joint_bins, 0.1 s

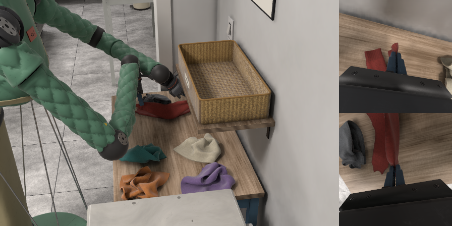R joints 37 7 -74 104 29 -103 78, 545 211 873, 17 0 -99, 1 -100 0, 4. L joints 37 44 -65 107 10 -64 68, 791 202 874, 71 1 -71, 1 -100 0, 3. Torso joints 856. Base. Camera 495 -1550 1871, 9 85 -52, 99 -12 -3

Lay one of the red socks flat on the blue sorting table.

128 126 127 125 127 129 128 15 128 129 128 127 133 129 126 0 128 128 128 128
